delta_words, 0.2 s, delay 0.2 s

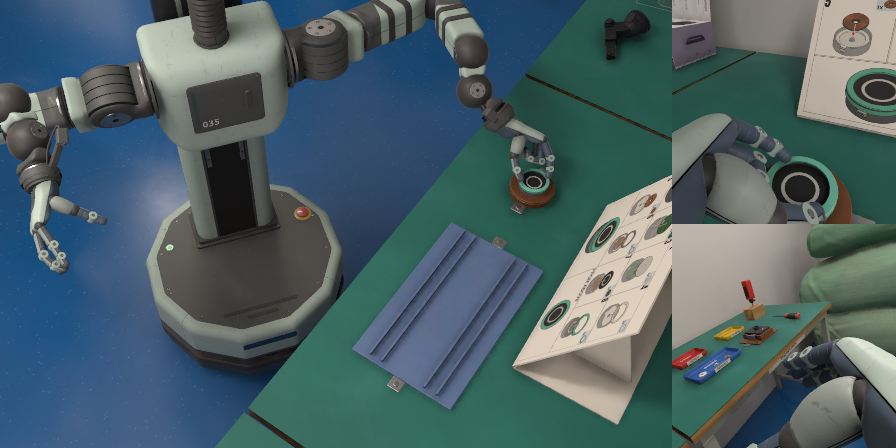R -415 1090 791, 79 45 -41, -44 -5 -90, 81, tips 13 -10 103, 18 89 104, 3 90 105, -11 90 102. L 378 1265 1076, 11 66 -74, -99 -1 -15, 27, tips 13 -14 104, 14 -69 106, 6 -37 54, -8 -35 49. Base. Camera 2089, -1 80 60, 100 1 0

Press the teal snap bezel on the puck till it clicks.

R right 1 L down 5 near 1 tipleft 1 close 15t499493499i499507500m500500500r500500500 B500500500
